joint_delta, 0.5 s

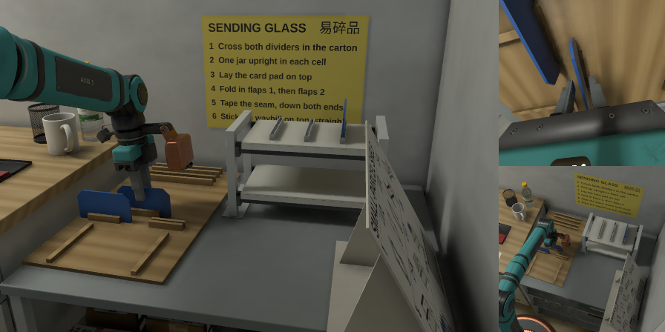R joints -27 4 105 -6 71 94, 628 261 67, 4 -9 -99, 91 42 0, 26. Base. Camera 33 -552 509, 71 60 -36, 64 -77 -2

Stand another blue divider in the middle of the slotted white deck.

R500501500500500500474 B500500500
